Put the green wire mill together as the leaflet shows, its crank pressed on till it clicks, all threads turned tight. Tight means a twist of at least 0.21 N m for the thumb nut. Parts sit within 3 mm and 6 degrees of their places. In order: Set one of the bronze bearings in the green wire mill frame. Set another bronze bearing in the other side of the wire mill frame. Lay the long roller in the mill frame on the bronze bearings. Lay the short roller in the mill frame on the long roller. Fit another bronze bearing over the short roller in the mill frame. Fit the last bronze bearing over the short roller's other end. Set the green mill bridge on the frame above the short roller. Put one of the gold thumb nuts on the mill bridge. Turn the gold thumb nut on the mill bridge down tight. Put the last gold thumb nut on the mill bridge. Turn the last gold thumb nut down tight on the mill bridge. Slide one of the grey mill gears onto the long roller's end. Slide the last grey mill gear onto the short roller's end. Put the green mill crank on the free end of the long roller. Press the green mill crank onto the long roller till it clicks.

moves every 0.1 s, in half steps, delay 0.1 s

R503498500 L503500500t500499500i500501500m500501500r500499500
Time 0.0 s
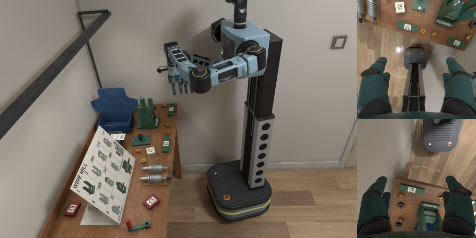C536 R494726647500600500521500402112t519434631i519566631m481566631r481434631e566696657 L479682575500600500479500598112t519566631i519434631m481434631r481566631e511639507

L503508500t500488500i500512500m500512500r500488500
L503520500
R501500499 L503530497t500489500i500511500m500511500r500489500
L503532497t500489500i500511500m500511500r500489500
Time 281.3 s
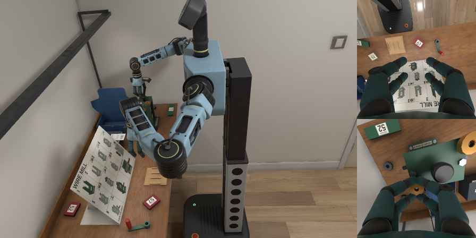C536 R417722627500600500462500407000t519494628i519506628m481507629r481493629e491648634 L442688455500600500481500402037t519527631i519474631m481474631r481526631e481639390

R504496501500638500500i500479487m500478486r500523486
R504496501500638500500t499507496i500485492m500484491r500516491
R504496501500632500500t499498501i500498499m500497499r500503499
R506496500500596500500t499491503i500508503m500507502r500492502
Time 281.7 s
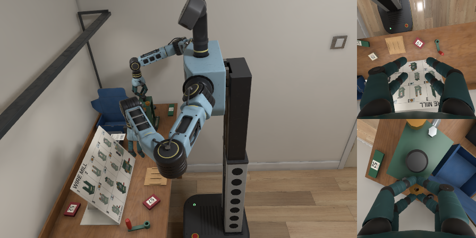C536 R417722627500600500408500462000t519493628i519506628m481508629r481493629e491648634 L442688455500600500481500402037t519527631i519474631m481474631r481526631e481639390

Rt499491503i500510503m500508502r500490503
R504498501t500492502i500512503m500507502r500489503
Rt500496501i500512503r500490503
Rt500499500i500509502r500496501
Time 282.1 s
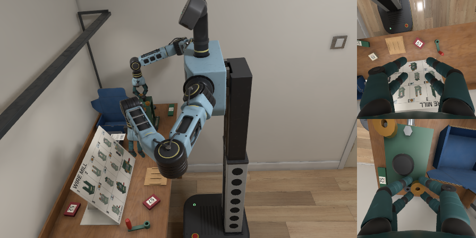C536 R418722627500600500400500493014t519484631i519514630m481516631r481485631e492648634 L442688455500600500481500402037t519527631i519474631m481474631r481526631e481639390

Rt500501500i500505501m500499500r500501500
Ri500499500
Ri500497500
R503498497
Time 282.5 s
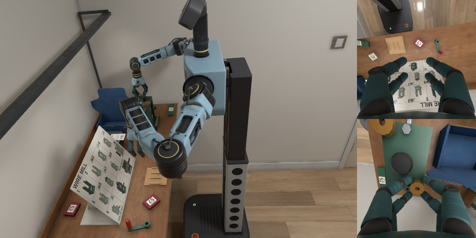C536 R417722627500600500400500493018t519484631i519518632m481516631r481484632e492648634 L442688455500600500481500402037t519527631i519474631m481474631r481526631e481640390

R501498499i500497500
hold
hold
hold
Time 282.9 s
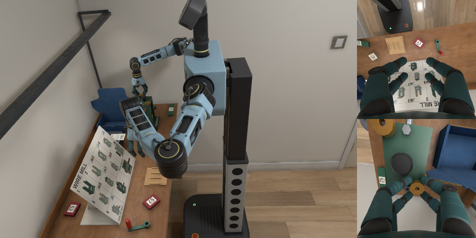C536 R417722627500600500400500493015t519484631i519516632m481516631r481484631e491648634 L442688455500600500481500402037t519527631i519474631m481474631r481526631e481640390

hold
R503496497500478500500
R501494499500458500500
R501490499500440500500
R503488500500434500500
